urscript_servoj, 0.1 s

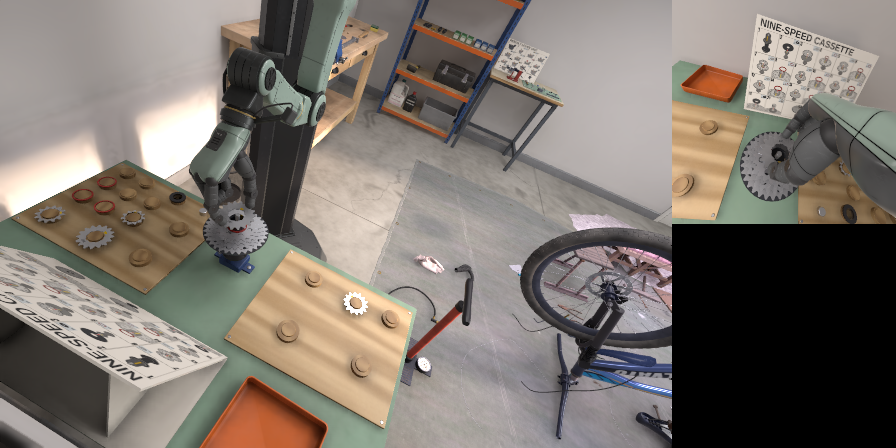R joints 48 3 122 5 -91 24, 442 -319 174, 21 23 -95, 44 -89 -11, 32, tips 20 21 149, 19 91 150, 8 53 82, -13 50 73. Torso joints 754. Base. Camera 900 -448 637, -55 48 -68, 43 87 26
servoj([0.8381, 0.0495, 2.1232, 0.0862, -1.5803, 0.4165])
rq_move(185)
set_thumb([0.020, 0.021, 0.149])
set_index([0.019, 0.091, 0.150])
set_middle([0.008, 0.053, 0.082])
set_ring([-0.013, 0.050, 0.073])
set_torso([0.754])
set_base([0.000, 0.000, 0.0000])

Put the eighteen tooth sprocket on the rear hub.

servoj([0.8373, 0.0410, 2.1139, 0.0819, -1.5618, 0.4153])
rq_move(218)
set_thumb([0.020, 0.026, 0.148])
set_index([0.020, 0.086, 0.149])
set_base([0.000, 0.000, 0.0003])
